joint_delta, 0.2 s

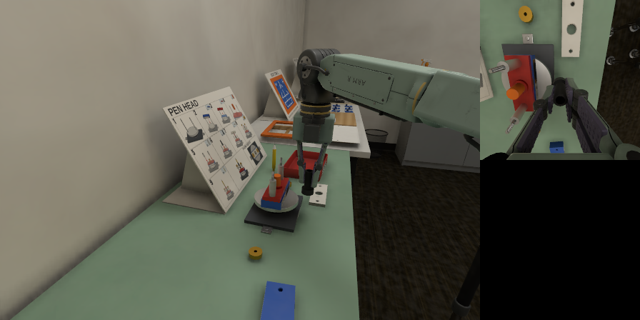R joints -54 103 76 114 73 97 42, 656 -38 908, 1 0 -100, -97 25 -1, 17. Torso joints 590. Camera 761 541 1186, 9 -92 -38, -100 -9 -2

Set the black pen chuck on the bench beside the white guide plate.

R472472531562531470478484
